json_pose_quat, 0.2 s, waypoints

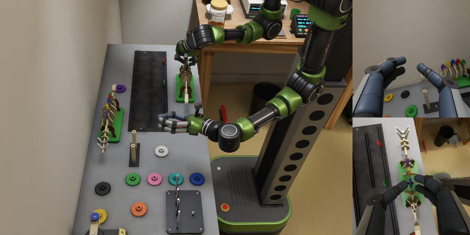R 405 -179 1033, -12 -46 -88, -99 11 8, 12, tips 0 -15 145, 12 14 147, -12 14 147. L 526 280 1128, 99 -5 12, -1 -94 -34, 22, tips 0 20 145, 12 -19 147, -12 -19 147. Base. Camera 546 1059 1945, -6 -69 -72, -100 4 5
{"right": {"position": [0.405, -0.179, 1.033], "rotation": [0.204, 0.655, -0.716, 0.131], "gripper": 0.012, "thumb": [0.000, -0.015, 0.145], "index": [0.012, 0.014, 0.147], "middle": [-0.012, 0.014, 0.147]}, "left": {"position": [0.526, 0.280, 1.128], "rotation": [0.110, -0.650, 0.132, -0.740], "gripper": 0.022, "thumb": [0.000, 0.020, 0.145], "index": [0.012, -0.019, 0.147], "middle": [-0.012, -0.019, 0.147]}, "base": [0.000, 0.000, 0.000]}

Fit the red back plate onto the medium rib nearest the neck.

{"right": {"position": [0.404, -0.179, 1.051], "rotation": [0.204, 0.655, -0.716, 0.132], "gripper": 0.013, "thumb": [0.000, -0.016, 0.145], "index": [0.012, 0.015, 0.147], "middle": [-0.012, 0.015, 0.147]}}
